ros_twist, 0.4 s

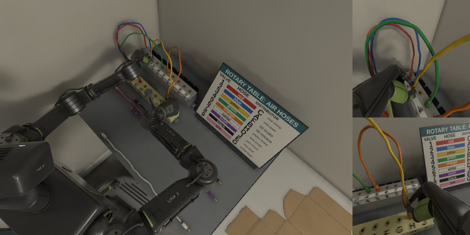R 586 10 107, 44 51 -74, 76 -65 0, 0, tips 15 37 123, 16 59 125, 7 45 63, -10 43 56, -22 42 51. L 708 205 141, 63 -23 -74, -36 -93 -1, 1, tips 13 -36 124, 16 -59 126, 7 -45 62, -10 -44 55, -22 -42 50. Base. Camera 178 -307 1034, 35 23 -91, 57 -82 1

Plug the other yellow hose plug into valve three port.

right_twist: {linear: {x: 0.000, y: 0.000, z: 0.000}, angular: {x: 0.00, y: 0.00, z: 0.00}}
right_gripper: {position: 0.000}
right_thumb: {thumb_x: 0.000, thumb_y: 0.000, thumb_z: 0.000}
right_index: {index_x: 0.000, index_y: 0.000, index_z: 0.000}
right_middle: {middle_x: 0.000, middle_y: 0.000, middle_z: 0.000}
right_ring: {ring_x: 0.000, ring_y: 0.000, ring_z: 0.000}
right_little: {little_x: 0.000, little_y: 0.000, little_z: 0.000}
left_twist: {linear: {x: 0.054, y: -0.030, z: -0.017}, angular: {x: -0.15, y: 0.05, z: 0.02}}
left_gripper: {position: 0.000}
left_thumb: {thumb_x: 0.000, thumb_y: 0.000, thumb_z: 0.000}
left_index: {index_x: 0.000, index_y: 0.000, index_z: 0.000}
left_middle: {middle_x: 0.000, middle_y: 0.000, middle_z: 0.000}
left_ring: {ring_x: 0.000, ring_y: 0.000, ring_z: 0.000}
left_little: {little_x: 0.000, little_y: 0.000, little_z: 0.000}
cmd_vel: {linear: {x: 0.000, y: 0.000}, angular: {z: 0.000}}
